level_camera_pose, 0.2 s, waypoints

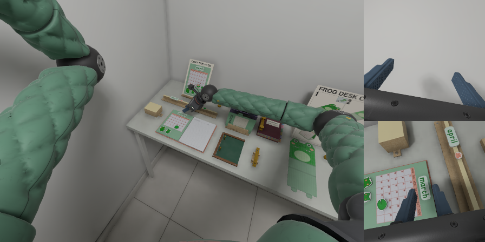R 25 680 724, -55 79 29, 46 0 89, 31. L -456 -251 238, -85 -32 42, 14 62 77, 110. Base. Head -12 47. Camera 748, 0 74 67, 100 0 0
R506670431445579529546500589031 L386437310415468542514562577110 B500500500 E500500

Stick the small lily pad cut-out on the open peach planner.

R518668435446579528546500589031
